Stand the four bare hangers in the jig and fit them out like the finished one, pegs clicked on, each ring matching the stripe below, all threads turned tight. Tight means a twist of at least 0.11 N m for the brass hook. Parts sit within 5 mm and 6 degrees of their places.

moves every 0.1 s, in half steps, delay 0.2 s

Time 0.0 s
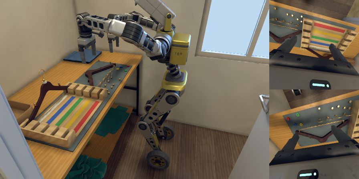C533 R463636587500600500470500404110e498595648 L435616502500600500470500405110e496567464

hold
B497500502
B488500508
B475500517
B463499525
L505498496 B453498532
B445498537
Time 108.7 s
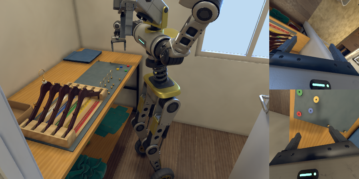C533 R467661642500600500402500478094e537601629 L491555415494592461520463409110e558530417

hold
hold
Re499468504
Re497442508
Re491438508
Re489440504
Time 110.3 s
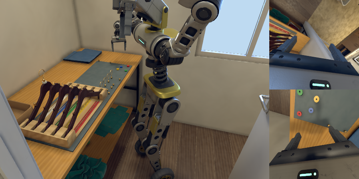C533 R467661642500600500402500478094e525566629 L490555415494592461520463409110e558530417

R489488504
R474484508500500500460
R451516516500500500460
R430558523500500500460
R422584524500500500462
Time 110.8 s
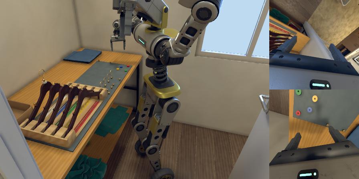C533 R463660643500600500402500478077e521568631 L491555415494592461520463409110e558530417

R426586522
R451572516
R477556508
R492530504
R497510500
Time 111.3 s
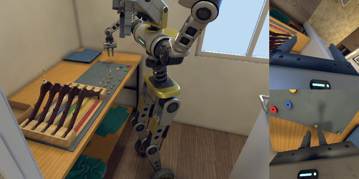C533 R446681648500600500402500478024e500580636 L490555415494592461520463409110e558530417

hold
hold
R500522500
R499544502
R497550500
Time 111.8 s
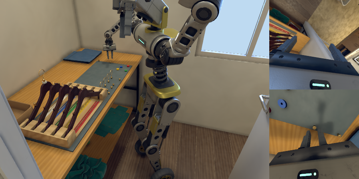C533 R445683648500600500402500478024e498581636 L490555415494592461520463409110e558530417

R498540499
R500522500
R502508501500500500476
hold
hold
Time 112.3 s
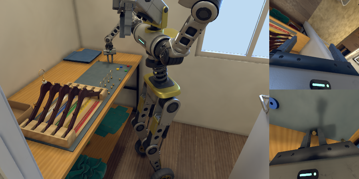C533 R445693649500600500402500478024e493585635 L490555415494592461520463409110e558530417

hold
R498496499
R498480493
R495464484
R484460451
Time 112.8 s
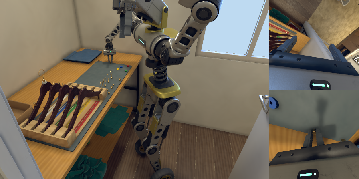C533 R445692648500600500402500478013e494584636 L490555415494592461520463409110e558530417

R469462414
R462464391e496500499
R459464384e486512499
R458464383500502500500
R459466384
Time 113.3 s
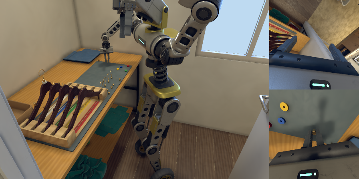C533 R437681625500600501403500478013e494583635 L490555415494592461520463409110e558530417

R461466383498504499500
R459464382
R459464382
R459464384500502500500
R459464384
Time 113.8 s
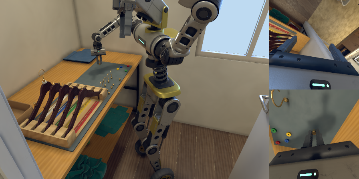C533 R427672597500600500402500480013e480590632 L490555415494592461520463409110e558530417

R461464383500502500500
R459464384500502500500
R458464383e412524431
R459466382499502502500
R459468382
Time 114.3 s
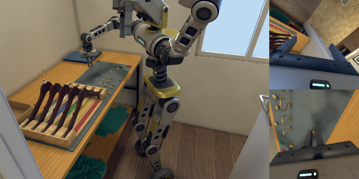C533 R415662565500600501402500482013e457600619 L490555415494592461520463409110e558530417

R459470382500502500500
R459472382500502500500
R457478380499502502500
R457482380499502502500e451492386
R459492382
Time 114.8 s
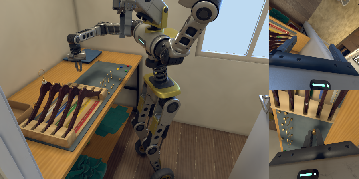C533 R404654533500600501401501484013e438603592 L490555415494592461520463409110e558530417

R463502390
R475520424
R486532459499500502500
R494526485
hold
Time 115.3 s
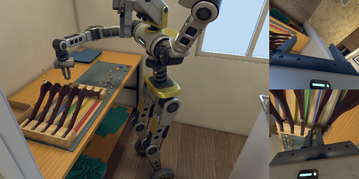C533 R394654506500600501401500485013e432603567 L490555415494592461520463409110e558530417

hold
R499500502
R499502502
R496510502
R496516502
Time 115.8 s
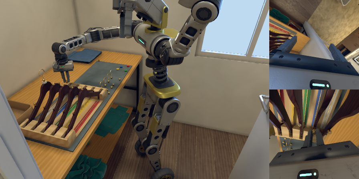C533 R394657505500600500401500485013e432604567 L490555415494592461520463409110e558530417

R497518500
R497516500
R500514500
R502510501
R500508500
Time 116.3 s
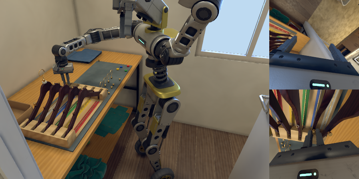C533 R393661506500600500401500485013e432605566 L490555415494592461520463409110e558530417

R500510500
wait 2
R500502500
R500498500
R500494500
R500490500
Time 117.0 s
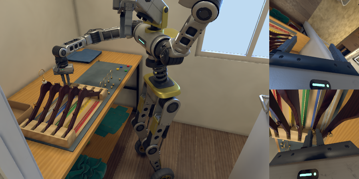C533 R393662505500600500401500485013e432606566 L490555415494592461520463409110e558530417

R500490500
hold
hold
hold
R500500503
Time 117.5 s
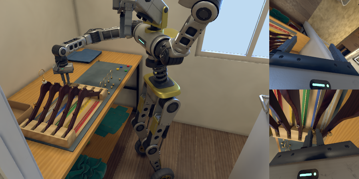C533 R393660505500600500401500485013e432605566 L490555415494592461520463409110e558530417

hold
R500504503
R500506503
R502506501
R500506500
R500508500
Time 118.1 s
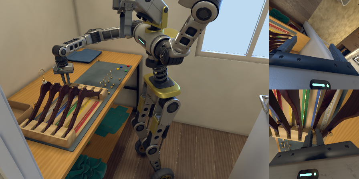C533 R393661506500600500401500485013e432606567 L490555415494592461520463409110e558530417

R500510500
hold
R500508500
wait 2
R500512500
R499514502
R499508502
R499504502
R500502500
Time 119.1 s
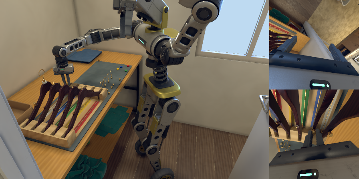C533 R393662506500600500401500485013e432606567 L491555415494592461520463409110e558530417

R500502500500500500510
hold
R500498500
R500484500
R500472500
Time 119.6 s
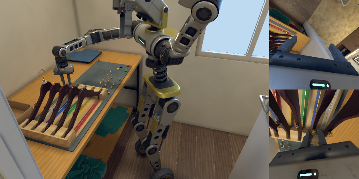C533 R393662506500600500401500485023e432606567 L490555415494592461520463409110e558530417

R500476500e496482499
R500488500
hold
hold
R500500500500500500477
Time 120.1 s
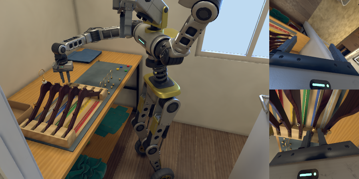C533 R393657506500600500401500485023e432603567 L490555415494592461520463409110e558530417

hold
hold
hold
R500502500
R500508500
R500512500
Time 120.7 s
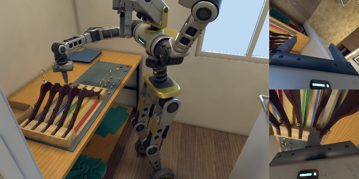C533 R393657506500600500401500485000e432603567 L490555415494592461520463409110e558530417

R500516500
R500516500
R500518500
R500524500
R502530501501500498500
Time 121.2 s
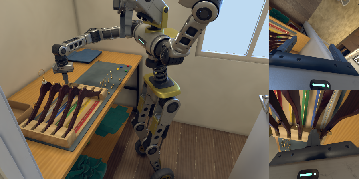C533 R393659506499600500401499485000e432605567 L491555416494592461520463409110e558530417

R502534501
R502534501
R502534501
hold
hold
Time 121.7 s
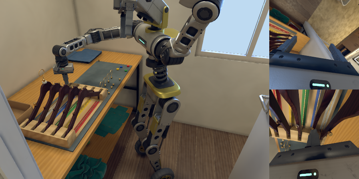C533 R393661506499600500401499485000e432605567 L491555416494592461520463409110e558530417

R500512500
R500494503501500498524
R501476508
R504460521
R509464557
R512478597e513486595
R517494620
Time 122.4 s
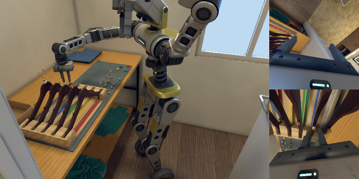C533 R394654512500600500401500485024e432603573 L491555415494592461520463409110e558530417

R518502626500498500500
R519510627
R521514626500498497500
R519518624500498497500
R518520626
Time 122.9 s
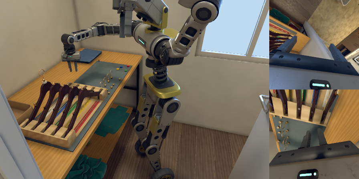C533 R399655546500600500401500484024e444602603 L490555415494592461520463409110e558531417

R518522626500498500500
R519524624
R519524624501498498500
R517524623
R517526623500498500500
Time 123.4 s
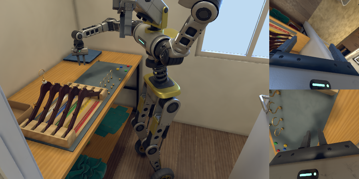C533 R404661576500600500402500482024e462598623 L490555415494592461520463409110e558531417

R519526624
R518526626502498501500
R516526625
R519526624500498500500
R519526624500496500500
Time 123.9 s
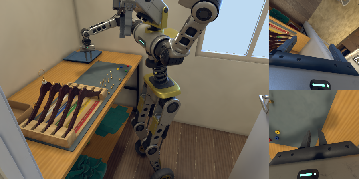C533 R409668610500600500402500480024e477592631 L490555415494592461520463409110e558531417

R519526624
R517526623
R517526620
R515528609500498500500
R512534577
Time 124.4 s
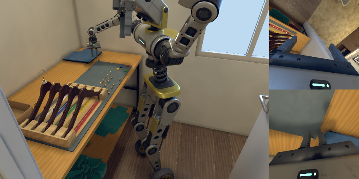C533 R415675644500600500402500479024e479591632 L490555415494592461520463409110e558531417

R506536542
R502524517
R501508506503500500500
hold
hold
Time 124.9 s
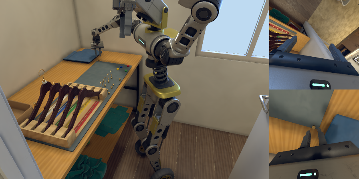C533 R417682659500600500403500478024e475595630 L490555415494592461520463409110e558531417

R500524497
R501548496
R501554496
R500542500
R500524500
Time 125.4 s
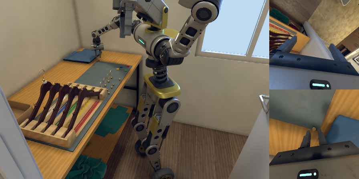C533 R417689658500600501402500478024e472599629 L490555415494592461520463409110e558531417

R500508500500500500476
hold
hold
hold
R498498499
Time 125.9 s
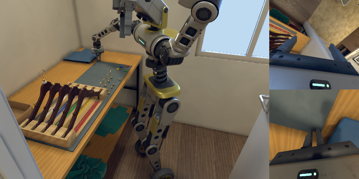C533 R417693658500600501402500478013e471601628 L490555415494592461520463409110e558530417

R499482494
R499466484
R499460452
R497462415
R493464392
R495468384
